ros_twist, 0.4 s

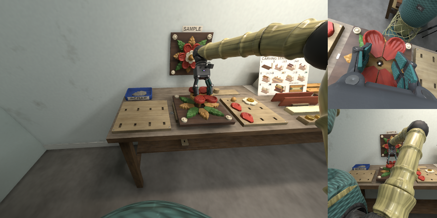R 731 -23 104, -60 -24 -77, -36 93 -1, 64. Camera 134 25 405, 76 24 -60, 30 -96 0

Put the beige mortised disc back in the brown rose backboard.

twist: {linear: {x: -0.002, y: 0.001, z: -0.025}, angular: {x: 0.00, y: 0.00, z: 0.00}}
gripper: {position: 0.054}
